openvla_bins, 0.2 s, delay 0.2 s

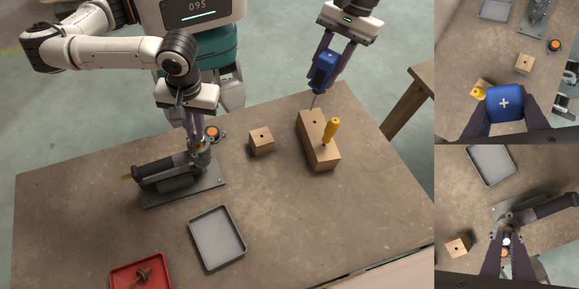R -53 -29 732, 6 50 86, -97 -16 16, 14. L 262 -168 746, -22 73 65, -74 -56 38, 42. Camera 854, -6 -50 -86

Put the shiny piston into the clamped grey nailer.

128 132 136 128 128 128 0 128 128 128 128 128 128 63
